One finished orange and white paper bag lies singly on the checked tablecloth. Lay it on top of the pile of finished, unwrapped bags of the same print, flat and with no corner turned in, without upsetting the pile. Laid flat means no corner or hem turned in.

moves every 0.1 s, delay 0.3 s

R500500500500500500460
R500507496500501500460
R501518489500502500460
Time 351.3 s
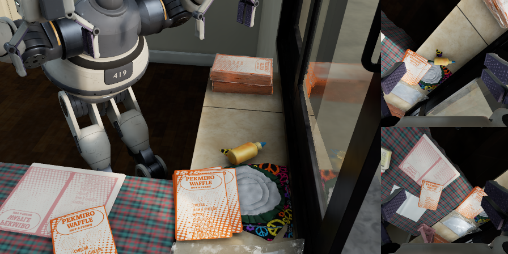C537 R440582403500600500580500560120e380557405 L518583445500600500580500560120e538551504

R502530480500504500500
R503539474500506500500
R503544470500507500460
R503546469500506499460
R503546470499506499471e497523489
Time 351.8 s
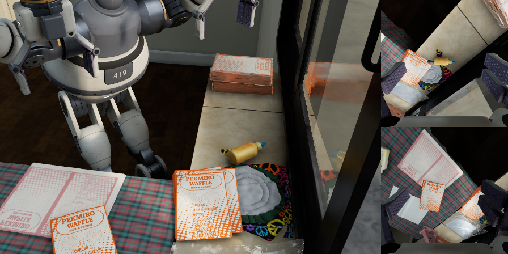C537 R440593396499600500583500556090e379562402 L518583445500600500580500560120e538551504

R502546470499507500500
R502547471499507500500
R502548472499507499500
R502549476499506499500
R502551479499506499500
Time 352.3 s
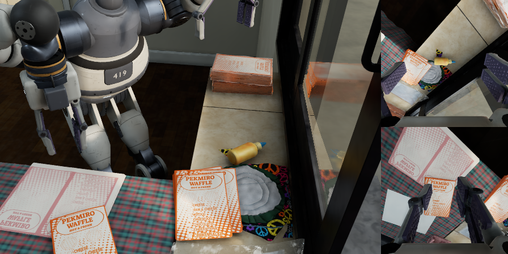C537 R442619380499600501589500545043e378572397 L518583445500600500580500560120e538551504

R502547484499504500500e502520493
R501540490e502518494
R501529495499501499500
R500519498
R500510499
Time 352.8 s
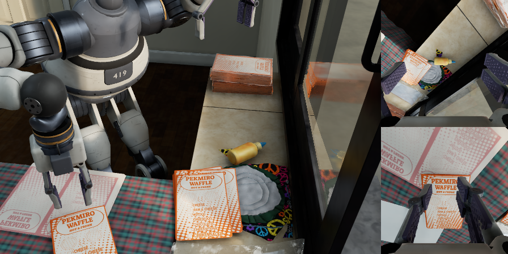C537 R443642371499600501592501538043e380581393 L518583445500600500580500560120e538551504

R500504500
hold
hold
hold
R501503501
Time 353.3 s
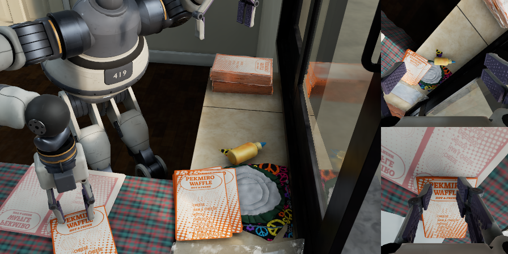C537 R443646371500600500593500538043e379583393 L518583445500600500580500560120e538551504

R502508502500501500500
R502512502
R501513501
R500512500
R500511500
R500511500
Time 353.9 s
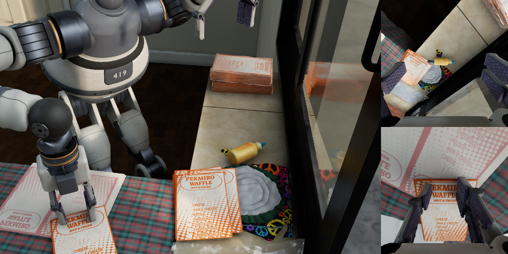C537 R444649372500600500593500537043e380584392 L518583445500600500580500560120e538551504

R500510500
hold
hold
R500510500501500500490
R500509500501500500490
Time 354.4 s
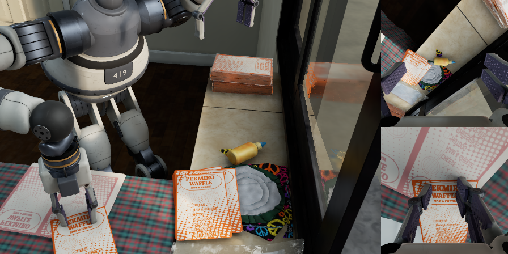C537 R444649372500600499593500537043e380584392 L518583445500600500580500560120e538551504

R500509500501500500490
hold
R499509500501500500490
R499509500501500500490
R498509500501500501490
R499509500500500501490
R499509500500500500491
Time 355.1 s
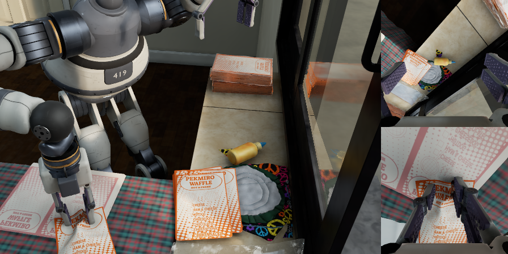C537 R444649372501600500593499537026e380584392 L518583445500600500580500560120e538551504

R499509500501500500500
hold
hold
hold
hold
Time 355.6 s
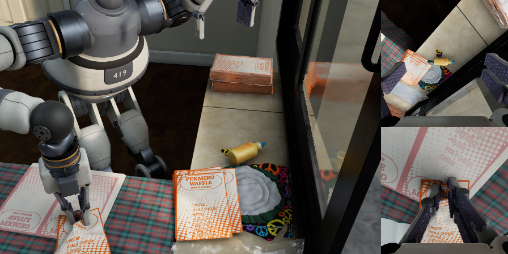C537 R444650372501600500593499537012e380584392 L518583445500600500580500560120e538551504

hold
R498502500501500501500
R499494500
R502482500
R505471502
R510468505
R513473506500500501500
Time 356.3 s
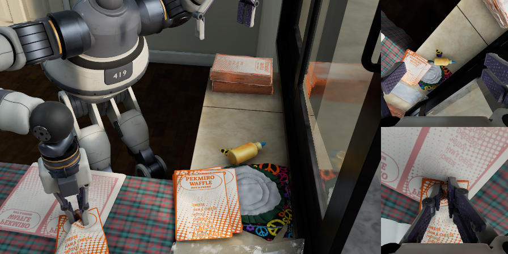C537 R444647372500600500593500537010e380582393 L518583445500600500580500560120e538551504

R510484504
hold
R500500500
hold
hold
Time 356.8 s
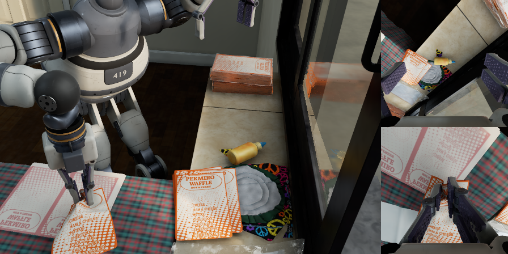C537 R448636374499600500593501537010e384577393 L518583445500600500580500560120e538551504

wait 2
R511498505500503500500
R523495511500505500500e519497497
R535494517500507500500
R540495521500509500500
R544495523500510499500
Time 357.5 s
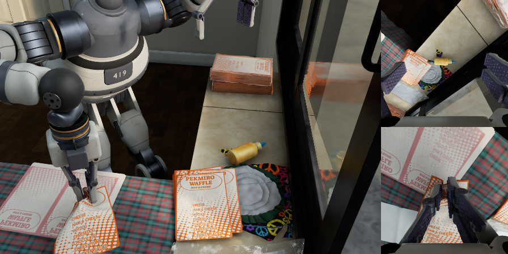C537 R454634377499600500594501533010e388576393 L518583445500600500580500560120e538551504

R545497524500510499500
R546500524500510499500e542494504
R545502523500510499500e542499505
R545504523500510499500e542501507
R545507522500509499500e542502510
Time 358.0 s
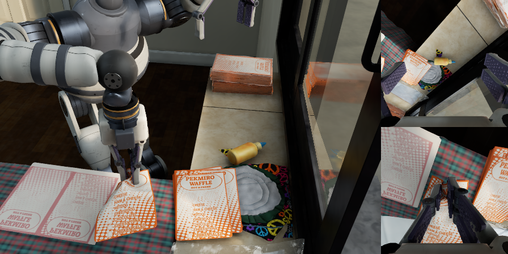C537 R474633387499600500598501518010e407571394 L518583445500600500580500560120e538551504

R545511521500508499500e544505512
R543515518500507499500e541509513
R537516514e535511512
R529516509499502498500
R520515505
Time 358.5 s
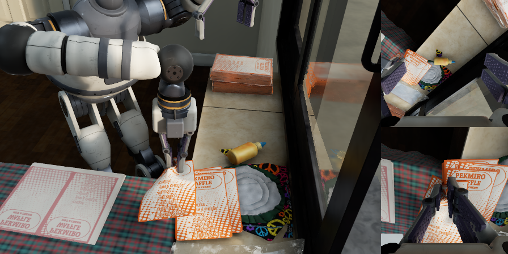C537 R498638399499600501600501502010e430573399 L518583445500600500580500560120e538551504

R513512502
R508509500
R505506500
R502503500500500500500
R501501500
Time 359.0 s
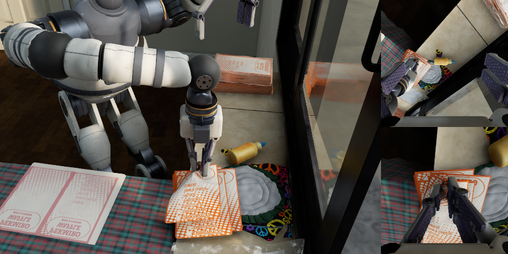C537 R507644401500600500600500501010e439578403 L518583445500600500580500560120e538551504

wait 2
R500500499500500500514
R500499499500499500540
hold
R500497500500500500540
R500492500500500500540
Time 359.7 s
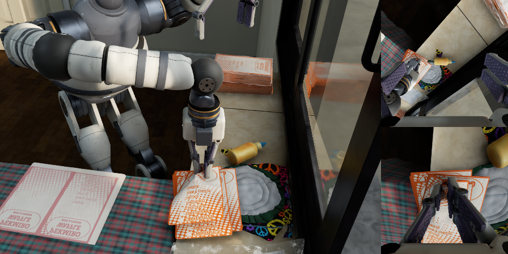C537 R507644401500600500600500501010e440578403 L518583445500600500580500560120e538551504

R500485500500500500540
R500475502500500500525
R500465503500500500540
R500458505500500500540e500484507
R500455507500500500540
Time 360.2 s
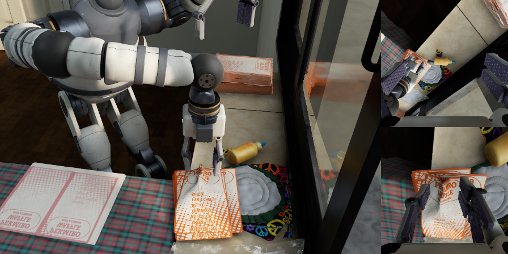C537 R507640401500600500600500501050e440575404 L518583445500600500580500560120e538551504

R499461508500500500526
R500469508
R500484505
R500494502
R500500500
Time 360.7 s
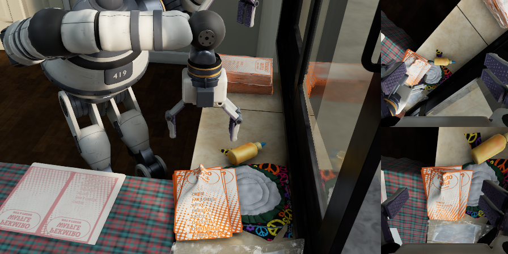C537 R507618405501600500600499502120e439566408 L518583445500600500580500560120e538551504

hold
hold
R499514497500500498460
R498527495500500495460
R497534493500500496460e488514484
R497533493e495517487
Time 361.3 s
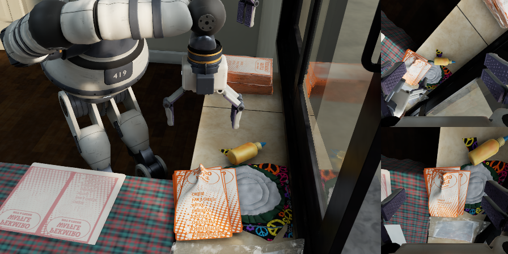C537 R507617405501600500600499502120e439566408 L518583445500600500580500560120e538551504

R498531495
R499527496500501500460
R499522497500500500460
R500518498500500500460
R500515499500500500460
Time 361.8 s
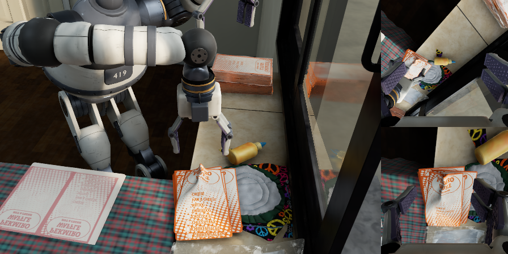C537 R506634402505600500600495502080e436573402 L518583445500600500580500560120e538551504

R500511500500500499460
R500508500499500500460
R500506500499500500469
R501506500500500500500
R501506500
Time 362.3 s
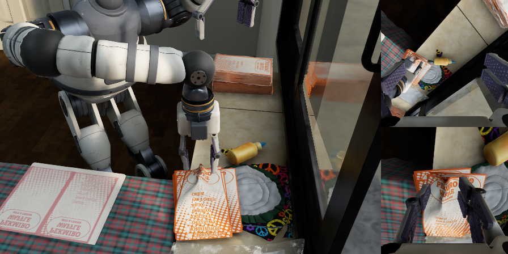C537 R506642401505600500600495501034e436576401 L518583445500600500580500560120e538551504

R501506500
R502505500
R502505500
R501504500
R501503500
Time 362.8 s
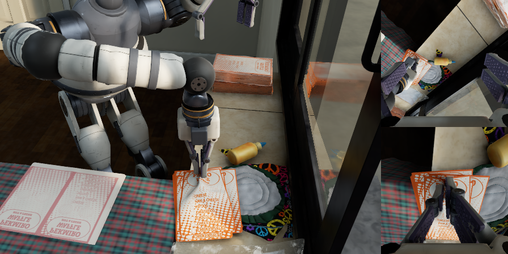C537 R506645401505600500600495501003e437577402 L518583445500600500580500560120e538551504

hold
hold
hold
hold
R499501500500500500509
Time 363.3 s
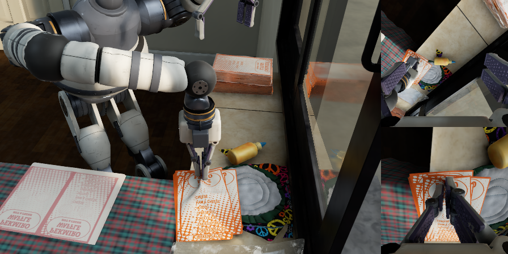C537 R507646401505600500600495501003e437578402 L518583445500600500580500560120e538551504

hold
R499502500
R498502500
R498502500
R499503500
R500504500
R500504500
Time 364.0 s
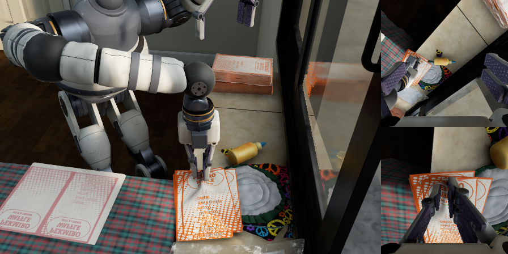C537 R506647401505600500600495501012e437578401 L518583445500600500580500560120e538551504

hold
hold
hold
hold
hold
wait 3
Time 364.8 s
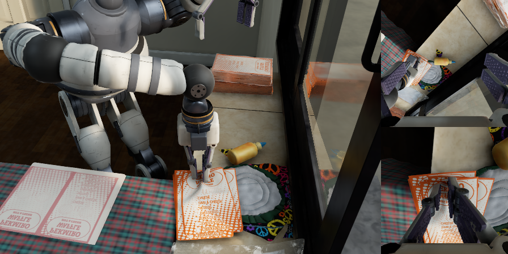C537 R506648401505600500600495501012e437578401 L518583445500600500580500560120e538551504

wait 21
R500501500501500500504
R500502500
R499503500500500499508
hold
R498502500500500500504
R498502500
R498503500
R497503500
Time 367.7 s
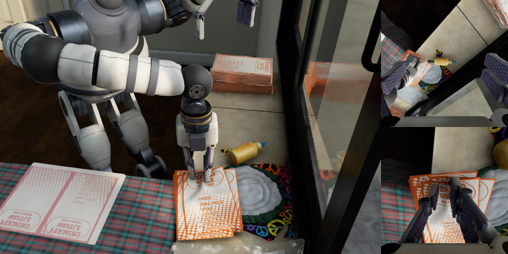C537 R506648402506600500600494501023e436578401 L518583445500600500580500560120e538551504

hold
R498503500
hold
hold
hold
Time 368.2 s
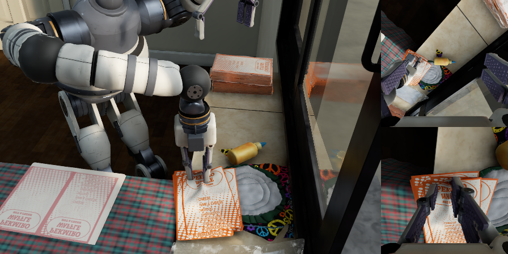C537 R505649402506600500600494502024e435578400 L518583445500600500580500560120e538551504

hold
R498498500501501501500
R498493500
R499488500
R500485500
R499485500
R498487500
R498492499
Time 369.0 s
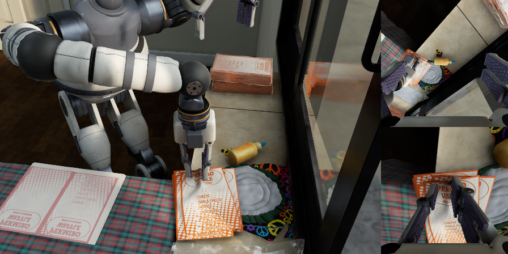C537 R504645402505600500600495501023e435576401 L518583445500600500580500560120e538551504

hold
hold
hold
R498502500500500502500
R495506498500499505500
R494510498500499505500
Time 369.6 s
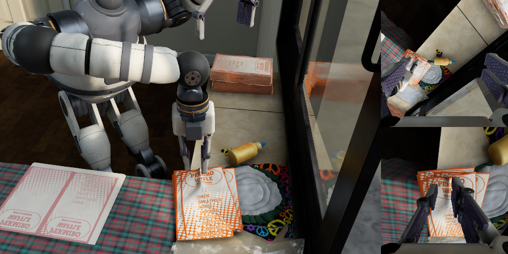C537 R504641401505600500600495501023e434574401 L518583445500600500580500560120e538551504

R496512498
R498511499
R499511499
R499511500
R499510500
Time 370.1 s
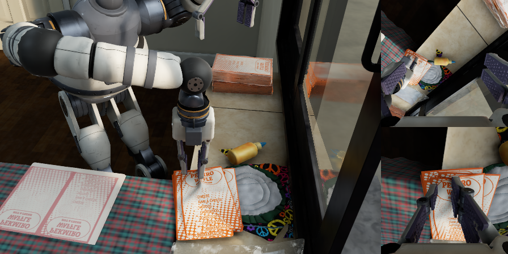C537 R502645401500600500600500502023e435576401 L518583445500600500580500560120e538551504

R499508500
R499505500
R499500500
R499501500
R500502500
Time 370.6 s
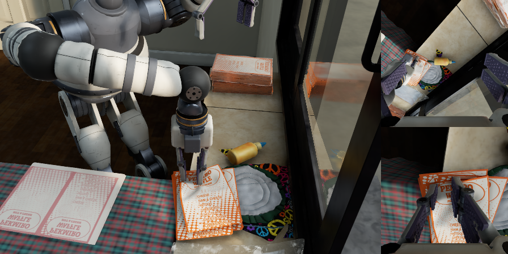C537 R501649401500600500600500502024e435577401 L518583445500600500580500560120e538551504

R500503500
hold
hold
hold
hold
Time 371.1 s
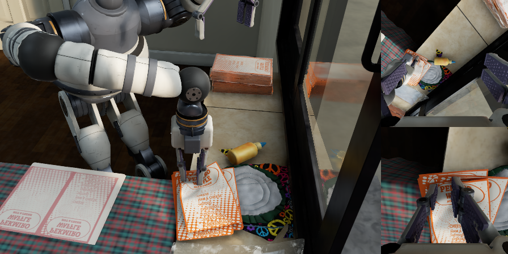C537 R501649401500600500600500502024e435577401 L518583445500600500580500560120e538551504

hold
R499498500
R499493500500501501500
R500486500
R501481500
R501476500
R500476501
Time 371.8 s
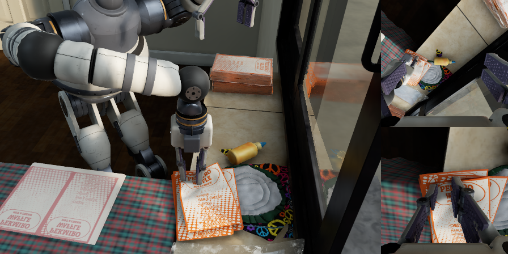C537 R501646401500600500600500501024e435575401 L518583445500600500580500560120e538551504

R500484501
hold
R501500500
hold
hold
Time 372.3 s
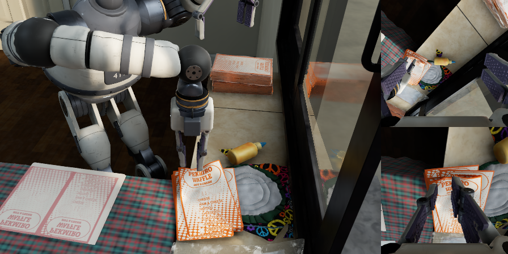C537 R501638401500600500600500501024e434571403 L518583445500600500580500560120e538551504

R505495499500499496526
R510491499500499493500
R511494499500499494500e498502498
R509502500500500497527
R506509499
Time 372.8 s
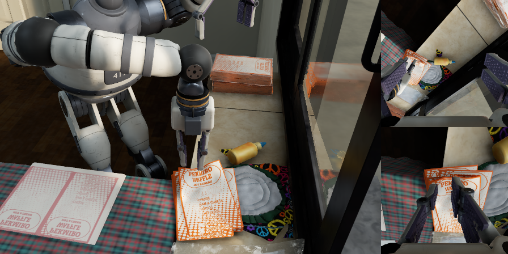C537 R503636401503600500600497501023e434571403 L518583445500600500580500560120e538551504

R502512500500500500516
R500513500
R499513501500500500504
R500512501
R500512501500500500504
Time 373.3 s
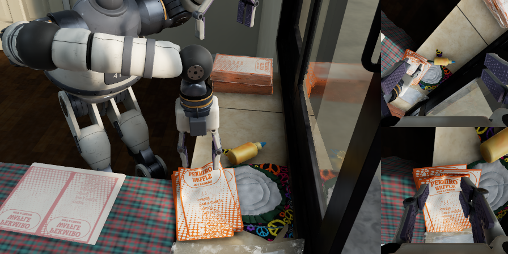C537 R506639401507600500600493502055e435573402 L518583445500600500580500560120e538551504

R501512500
R501511500
R501509501
R500507501
R500504501
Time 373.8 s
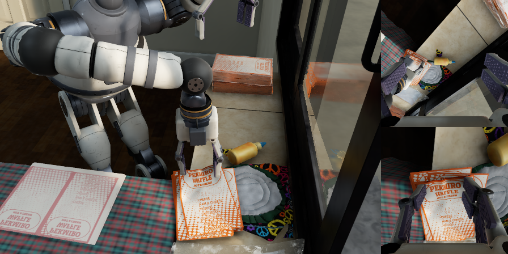C537 R506645401506600500600494502063e436576402 L518583445500600500580500560120e538551504

R500502500
hold
hold
hold
hold
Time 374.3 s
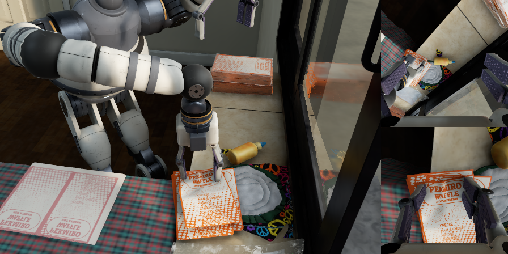C537 R506648401507600500600493502063e436576401 L518583445500600500580500560120e538551504

hold
hold
R500502500
R500503500500501499500
R500504500
R500503500
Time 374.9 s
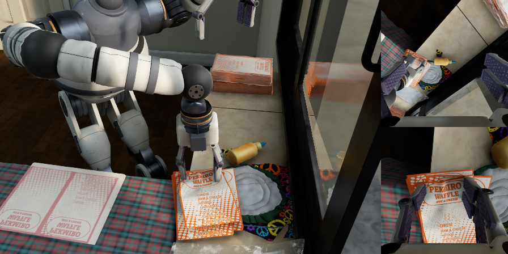C537 R506648401507600500600493502063e436577401 L518583445500600500580500560120e538551504

hold
hold
R500497500e501502499
R500492500e499498500
R500484499e498494501
